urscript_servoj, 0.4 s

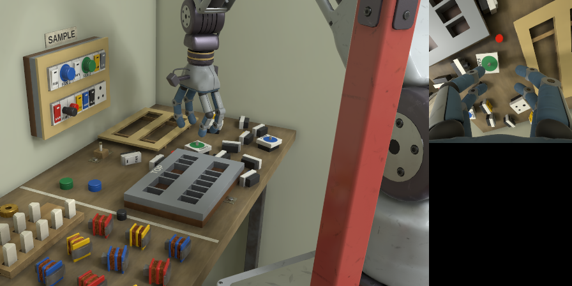R joints 1 45 90 0 45 -19, 916 -14 844, 1 0 -100, 95 30 1, 52, tips 18 -34 147, 18 34 147, -18 34 147, -18 -34 147. Torso joints 381. Base. Camera -35 469 1265, 80 -45 -40, -47 -88 5
servoj([0.0229, 0.7842, 1.5723, 0.0027, 0.7782, -0.3304])
rq_move(150)
set_thumb([0.018, -0.034, 0.147])
set_index([0.018, 0.034, 0.147])
set_middle([-0.018, 0.034, 0.147])
set_ring([-0.018, -0.034, 0.147])
set_torso([0.381])
set_base([0.000, 0.000, 0.0000])

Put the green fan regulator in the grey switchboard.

servoj([0.0060, 0.7287, 1.6933, 0.0023, 0.7110, -0.3649])
set_index([0.018, 0.033, 0.147])
set_middle([-0.018, 0.033, 0.147])
set_ring([-0.018, -0.033, 0.147])
set_base([0.000, 0.000, -0.0001])
